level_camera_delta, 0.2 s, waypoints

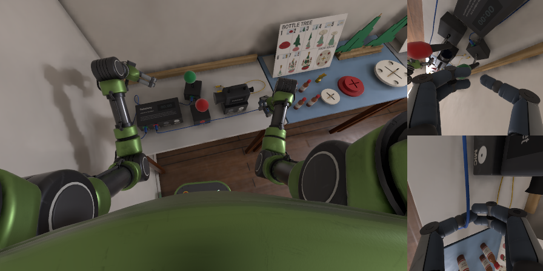R 327 805 492, -18 87 46, -31 -49 81, 0, tips 0 -5 128, 12 3 130, -12 3 130. L -237 618 520, 56 77 30, -68 23 69, 14, tips 0 17 129, 12 -15 131, -12 -14 131. Base. Camera 894, 0 93 37, 100 0 0

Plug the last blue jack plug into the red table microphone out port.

R500527489490497496500t500502499i500498499m500499499 L500500500500500500501t500501501i500500500m500500500 B500500500
